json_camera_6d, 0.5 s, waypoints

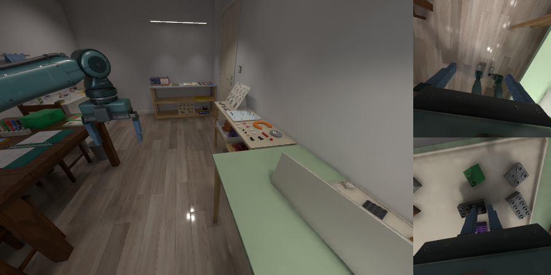R 748 544 114, 1 86 50, 27 48 -83, 24. L -274 5 433, 0 86 51, 98 -9 16, 110. Base. Camera 569, 0 -86 -51
{"right": {"position": [0.748, 0.544, 0.114], "rotation": [0.962, -0.144, 0.233, 0.274, 0.481, -0.833], "gripper": 0.024}, "left": {"position": [-0.274, 0.005, 0.433], "rotation": [-0.186, -0.498, 0.847, 0.983, -0.094, 0.160], "gripper": 0.110}, "base": [0.000, 0.000, 0.000]}

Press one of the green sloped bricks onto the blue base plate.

{"right": {"position": [0.748, 0.550, 0.117], "rotation": [0.962, -0.144, 0.232, 0.273, 0.484, -0.831], "gripper": 0.024}, "left": {"position": [-0.274, 0.005, 0.433], "rotation": [-0.186, -0.499, 0.847, 0.983, -0.094, 0.160], "gripper": 0.110}, "base": [0.000, 0.000, 0.000]}
